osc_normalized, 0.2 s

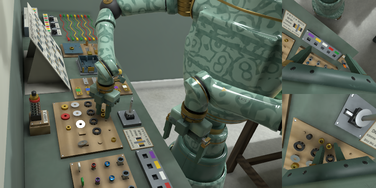R 404 -279 17, 0 0 -100, -28 96 0, 31. L 407 91 145, 0 0 -100, 1 100 0, 110. Base. Camera 935 341 688, -64 -53 -56, -71 69 15

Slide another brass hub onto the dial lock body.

[0.003, -0.002, -0.001, 0.000, 0.000, 0.000, 0.99, 0.000, 0.000, 0.000, 0.000, 0.000, 0.000, -1.00, 0.000, 0.000, 0.000]
